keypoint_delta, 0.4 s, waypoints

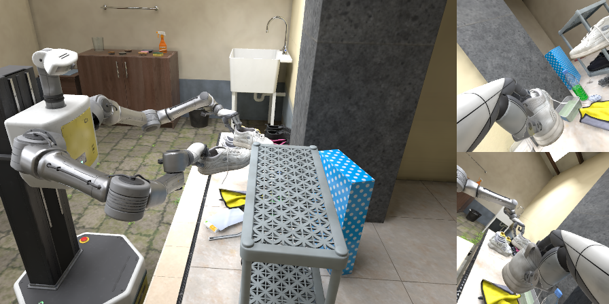R -96 657 1225, 33 81 49, 34 -59 73, 14, tips 16 35 134, 25 70 135, 6 62 135, -11 47 60. L 56 698 1656, 44 84 -31, -70 54 47, 12, tips 15 -32 134, 25 -66 134, 6 -55 135, -11 -46 60. Camera 972, 1 45 90, 100 -2 0

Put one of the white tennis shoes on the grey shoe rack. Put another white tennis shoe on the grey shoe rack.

R492457405499489519485505500t499522492i500495499m500488494r500499500 L487462464504491481484503490t498475491i499507498m500508496r500500500
